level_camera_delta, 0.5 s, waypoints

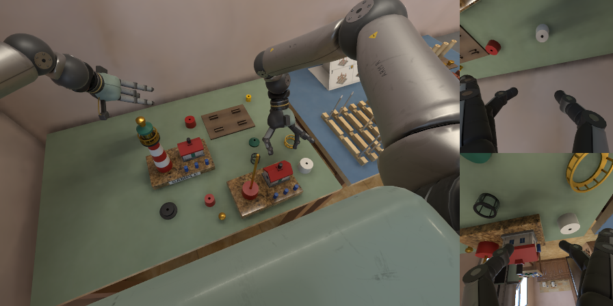R 193 631 424, 17 82 -54, 96 -3 26, 76, tips 0 -47 145, 23 100 132, 0 46 147, -23 103 129. L -361 500 548, 4 83 56, -100 2 4, 61, tips 0 40 145, 23 -98 133, 0 -39 147, -23 -95 135. Base. Head -21 57. Camera 1531, 0 84 54, 100 0 0

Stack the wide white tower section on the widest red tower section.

R605538477500558500501t500500500i500504496m500500500r500499500 L501500500500500500499t500500500i500496496m500500500r500496496 B500500500
